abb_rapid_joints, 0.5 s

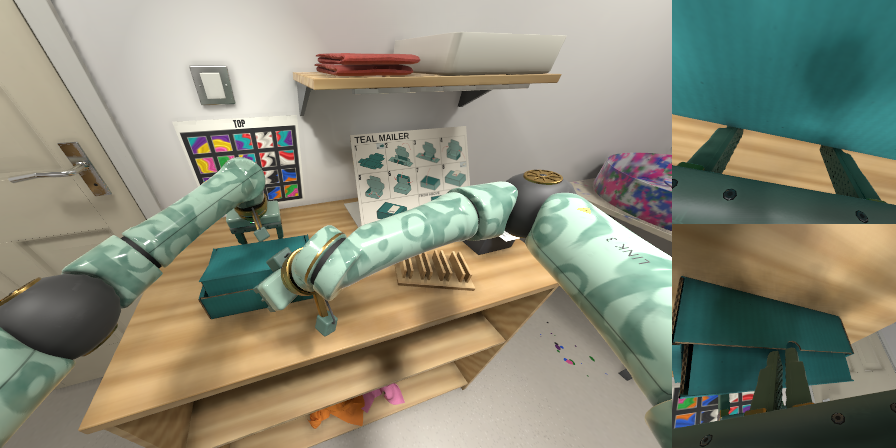R joints 108 26 -99 121 65 -71 90, 524 24 92, 55 44 -71, -63 77 0, 6. L joints 93 2 -65 51 90 -109 77, 700 47 62, 26 0 -97, 2 100 0, 80. Torso joints 197. Base. Head -15 36. Camera 216 -22 445, 78 -21 -59, -26 -97 0
T_ROB_R: MoveAbsJ [107.6,26.3,-99.2,121.3,65.5,-71.3,89.6], vmax, fine, tool0;
T_ROB_R: g_MoveTo 5.9;
T_ROB_L: MoveAbsJ [93.4,2.3,-65.5,51.4,90.0,-108.8,77.3], vmax, fine, tool0;
T_ROB_L: g_MoveTo 80.1;
Set_torso [197.0];
Set_base [0.0,0.0,0.0];
Set_head [-14.9,36.0];

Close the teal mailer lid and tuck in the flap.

T_ROB_R: MoveAbsJ [112.3,29.6,-98.7,129.3,72.5,-81.2,101.4], vmax, fine, tool0;
T_ROB_R: g_MoveTo 8.1;
T_ROB_L: MoveAbsJ [93.4,2.3,-65.5,51.4,90.2,-108.9,77.5], vmax, fine, tool0;
T_ROB_L: g_MoveTo 80.0;
Set_base [0.1,0.1,0.0];
